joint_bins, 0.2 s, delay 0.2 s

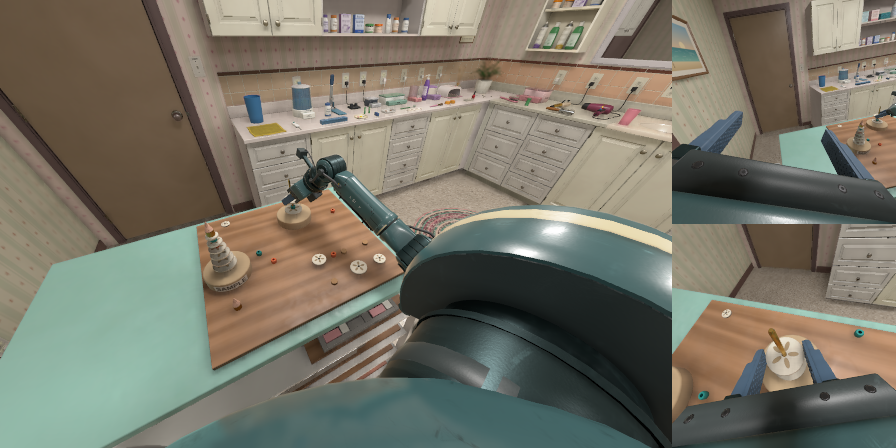R joints 32 36 -7 86 -134 67 -10, 631 -370 965, 72 17 -67, 23 -97 0, 50. L joints -3 58 69 136 -84 72 -14, 338 367 1315, 93 -35 -7, -35 -86 -38, 110. Torso joints 424. Base. Head -43 40. Camera 92 -58 1361, 56 -52 -64, -68 -73 0

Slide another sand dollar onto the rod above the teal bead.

127 128 128 127 128 126 127 111 128 128 128 128 128 128 128 255 128 128 128 128 128 128
